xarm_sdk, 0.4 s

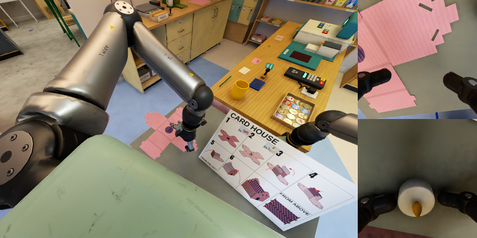R 547 -283 3, -2 6 -100, -15 99 6, 42, tips 0 -31 129, 23 98 133, 0 29 131, -23 98 133. L 356 138 84, -3 12 -99, -60 -80 -8, 57, tips 0 38 136, 23 -99 132, 0 -37 137, -23 -102 129. Base. Camera 119 33 652, 49 27 -83, 48 -88 0
right.set_servo_cartesian([546.5, -282.8, 3.4, 176.4, -0.7, -171.5])
right.set_gripper_position(286)
right.move_thumb(0.0, -31.2, 129.3)
right.move_index(23.0, 98.4, 132.8)
right.move_middle(0.0, 28.9, 131.2)
right.move_ring(-23.0, 98.4, 132.8)
left.set_servo_cartesian([355.6, 138.5, 83.5, -175.3, 5.5, -36.5])
left.set_gripper_position(387)
left.move_thumb(0.0, 38.4, 135.7)
left.move_index(23.0, -99.4, 132.0)
left.move_middle(0.0, -36.7, 137.2)
left.move_ring(-23.0, -102.5, 129.4)
base.move(0.0, 0.0, 0.0)

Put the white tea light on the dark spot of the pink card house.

right.set_servo_cartesian([546.4, -282.8, 3.6, 176.4, -0.7, -171.5])
right.set_gripper_position(221)
right.move_thumb(0.0, -25.1, 128.0)
right.move_index(23.0, 101.4, 130.9)
right.move_middle(0.0, 22.8, 128.8)
right.move_ring(-23.0, 101.4, 130.9)
left.set_servo_cartesian([355.4, 138.5, 83.7, -175.3, 5.5, -36.5])
left.set_gripper_position(390)
left.move_thumb(0.0, 38.8, 136.3)
left.move_index(23.0, -102.8, 128.7)
left.move_middle(0.0, -36.9, 137.7)
left.move_ring(-23.0, -102.4, 129.4)
base.move(-0.1, 0.2, 0.0)
